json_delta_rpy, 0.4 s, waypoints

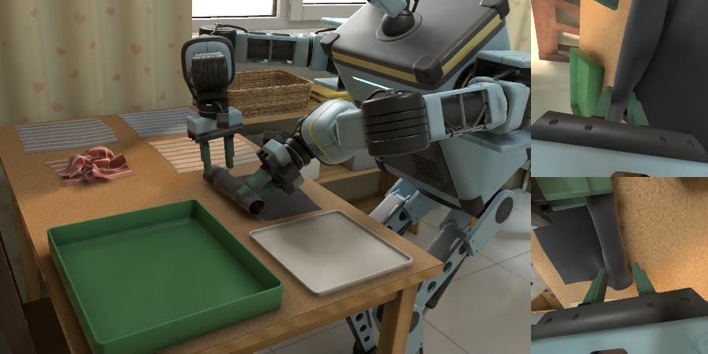R 523 -116 58, -10 1 -99, 99 -1 -10, 43. L 518 3 29, 83 0 -56, -56 1 -83, 26. Base. Camera 1028 847 506, -50 -77 -40, -85 53 5

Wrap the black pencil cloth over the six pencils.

{"right": {"position": {"x": -0.3, "y": -0.8, "z": -13.2}, "rotation": {"roll": -0.2, "pitch": -1.2, "yaw": -0.1}}, "left": {"position": {"x": 0.0, "y": 0.0, "z": 0.1}, "rotation": {"roll": -0.1, "pitch": -0.1, "yaw": 0.1}, "grip": 0.21}}
